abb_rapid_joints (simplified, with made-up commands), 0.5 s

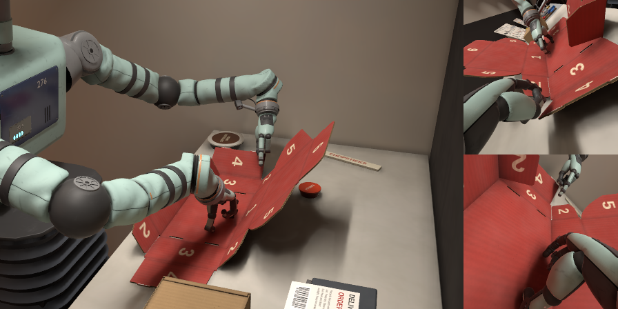R joints 80 23 -81 85 77 -48 28, 476 111 805, 1 1 -100, 37 93 2, 37, tips 12 5 94, 13 73 95, 5 37 62. L joints 30 53 1 73 128 -107 -39, 500 397 840, 4 -14 -99, -32 94 -14, 0, tips 28 -66 79, 25 -92 102, 5 -34 54. Torso joints 213. Base. Camera 783 -838 1467, -26 86 -44, 96 29 0
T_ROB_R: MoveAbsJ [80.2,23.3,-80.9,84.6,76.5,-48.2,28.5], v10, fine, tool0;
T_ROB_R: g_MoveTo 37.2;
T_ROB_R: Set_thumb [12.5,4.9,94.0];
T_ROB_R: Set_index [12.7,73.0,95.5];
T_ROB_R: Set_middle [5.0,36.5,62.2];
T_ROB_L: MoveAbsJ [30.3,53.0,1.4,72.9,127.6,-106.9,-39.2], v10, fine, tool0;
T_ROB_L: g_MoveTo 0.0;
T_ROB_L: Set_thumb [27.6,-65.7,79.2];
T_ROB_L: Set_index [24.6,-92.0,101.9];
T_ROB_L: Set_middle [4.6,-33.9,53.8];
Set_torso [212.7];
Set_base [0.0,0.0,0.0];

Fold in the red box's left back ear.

T_ROB_R: MoveAbsJ [78.9,22.6,-81.1,83.6,74.7,-46.7,28.2], v20, fine, tool0;
T_ROB_R: g_MoveTo 22.3;
T_ROB_R: Set_thumb [20.0,13.1,96.4];
T_ROB_R: Set_index [12.5,74.0,96.2];
T_ROB_R: Set_middle [5.0,36.5,61.5];
T_ROB_L: MoveAbsJ [44.3,46.8,-3.0,51.5,121.0,-107.5,-49.5], v200, fine, tool0;
T_ROB_L: Set_thumb [27.6,-66.2,79.6];
T_ROB_L: Set_middle [4.6,-33.9,53.7];
Set_torso [211.9];
